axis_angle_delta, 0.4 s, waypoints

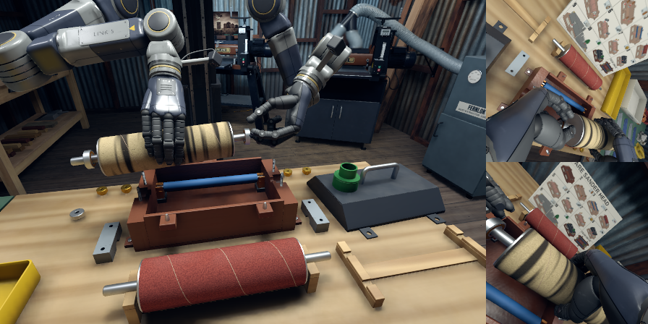R 449 -67 170, 1 -11 -99, 100 6 0, 65, tips 10 6 124, 21 86 126, 4 88 125, -12 89 122, -27 88 108. L 451 98 211, 2 -98 -19, -57 -17 80, 13, tips 15 -34 123, 23 -61 124, 7 -64 125, -10 -41 62, -21 -40 56. Base. Camera 931 -14 397, -86 16 -48, 18 98 0

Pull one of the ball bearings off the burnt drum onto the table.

right position: -0.1 0.0 0.4; rotation: -0.61 0.56 -0.56 0.2; gripper: 5.0; thumb: 1.1 5.5 -1.7; index: -0.2 -2.7 -0.4; middle: 0.0 -1.7 -0.4; ring: 0.1 -0.8 0.0; little: -0.1 -0.6 0.1
left position: -0.1 0.1 0.0; rotation: 0.03 0.99 0.16 0.7; gripper: 1.9; thumb: 0.0 0.3 0.1; index: 0.0 -0.2 0.0; middle: 0.0 -0.4 0.1; ring: 0.0 0.0 0.3; little: 0.0 0.0 0.2
base: 0.0 0.0 0.0
